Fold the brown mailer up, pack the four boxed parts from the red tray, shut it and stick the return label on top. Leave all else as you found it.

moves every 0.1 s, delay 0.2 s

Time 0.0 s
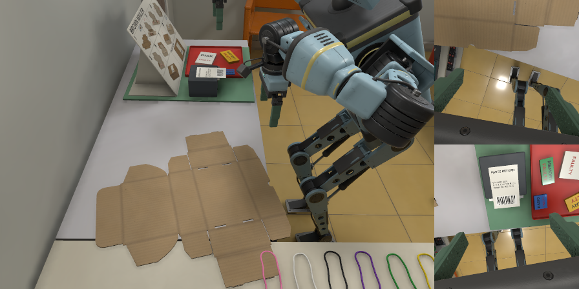C542 R500613534500600500489500599110e536576600 L535636435500600500491500600110e585594377

hold
R500497500e497504500 L500497500e498503499
R501490500e492508500 L500491500e495507499
R501482500500500501500e491505499 L500483500e493505499
R500476500e493499497 L500476500500500501500e493499501
R500471500e494495494 L501471500e493495502
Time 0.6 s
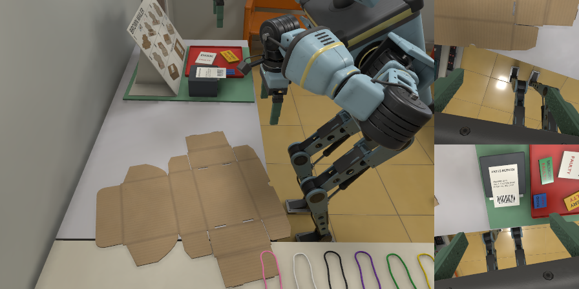C542 R501609534500600500489500599110e534578600 L535631435500600500491500600110e583596377

R501473500500500500500e497491494 L501473500e495491503
R501479500e499489496 L500480500e497490503
R500482500e500488497 L500482500e497490503
R500479499e501485496 L500479500e498488503
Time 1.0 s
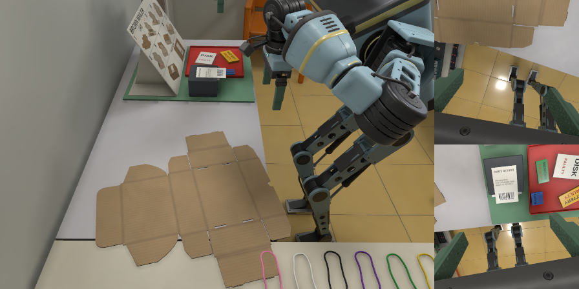C542 R501598534499600500489500599110e532574598 L535620435499600500491500600110e581593377

R500479500e501486495 L500478499e498488504
R499483500e501489495 L500482500e498491505
R498491500500500499500e502490497 L499491500499500499500e500494504
R498499500e501496499 L499499500e498502504
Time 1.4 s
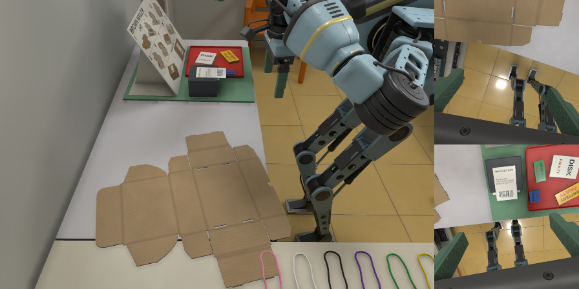C542 R501589534499600500489500599110e533568596 L535611435499600500491500600110e580588379

R499504500 L500503500500500499500
hold
hold
R501497500500500500500 L500498500
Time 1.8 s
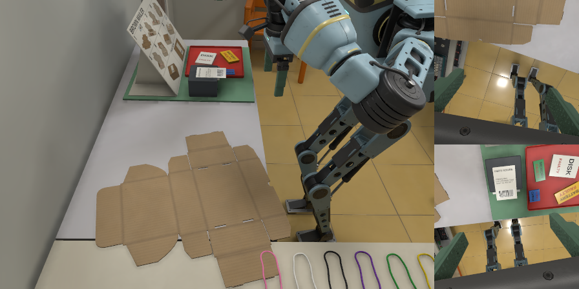C542 R500589534500600500489500599110e533568595 L535611435500600500491500600110e579589380

hold
B501502500
B502506501
B502511502
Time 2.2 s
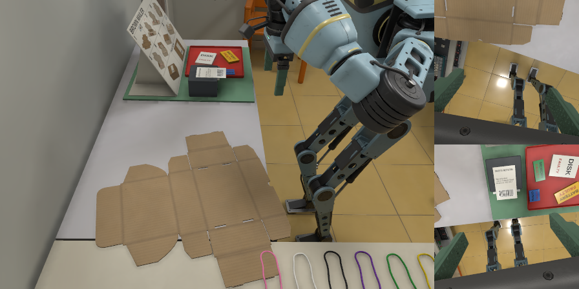C542 R500589534501600500489500599110e533568595 L535611435500600500491500600110e579589380

B503516503
B505520503
B506524503
B506527504
